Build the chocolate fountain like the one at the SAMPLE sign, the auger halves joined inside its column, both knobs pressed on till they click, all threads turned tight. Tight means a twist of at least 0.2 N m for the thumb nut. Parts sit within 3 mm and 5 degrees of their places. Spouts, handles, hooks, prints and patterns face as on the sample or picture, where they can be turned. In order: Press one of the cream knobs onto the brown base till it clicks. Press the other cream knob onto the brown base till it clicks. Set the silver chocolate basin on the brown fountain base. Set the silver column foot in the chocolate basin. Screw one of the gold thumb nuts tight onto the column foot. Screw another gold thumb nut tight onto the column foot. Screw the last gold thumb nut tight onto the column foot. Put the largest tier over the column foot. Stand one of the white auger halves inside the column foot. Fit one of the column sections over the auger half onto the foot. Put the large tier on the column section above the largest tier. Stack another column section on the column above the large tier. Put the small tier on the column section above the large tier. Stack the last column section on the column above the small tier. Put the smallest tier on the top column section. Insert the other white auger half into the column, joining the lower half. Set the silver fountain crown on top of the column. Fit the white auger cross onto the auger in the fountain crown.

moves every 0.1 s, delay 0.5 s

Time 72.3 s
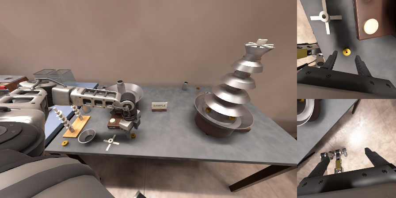C538 R611556264500600500586500448110e620513193 L478622330500600500545500589055e410549318 E531538

hold
L500500500
L500500500500501499460
L500500500500501499460
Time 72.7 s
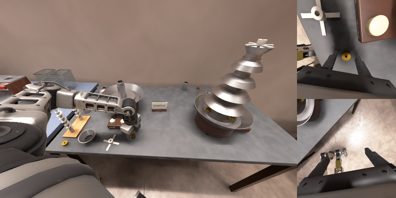C538 R611556264500600500586500448110e620513193 L478629330500600500545500589055e411551319 E531538

L500500500500500500460
L500500500500499501475
hold
hold
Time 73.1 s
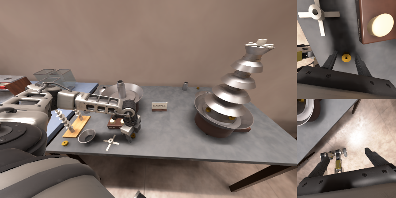C538 R611556264500600500586500448110e620513193 L478629330500600500546500589050e411551318 E531538

hold
hold
L500489501
L499476502500499499500
